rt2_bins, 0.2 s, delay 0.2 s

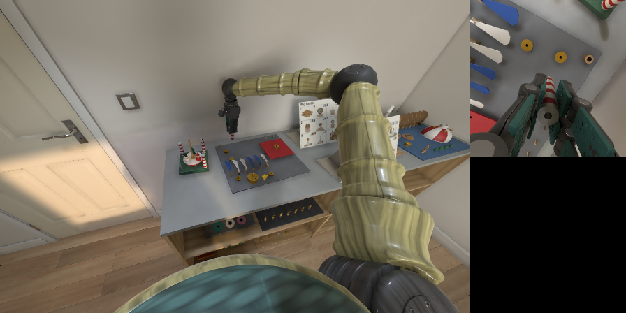R 862 -288 990, -1 -1 -100, 99 14 -1, 15. Base. Head -21 42. Camera 128 -30 1488, 69 -26 -68, -35 -94 0

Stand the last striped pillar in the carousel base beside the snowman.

0 121 166 133 128 129 134 232 128 128 128 128 128
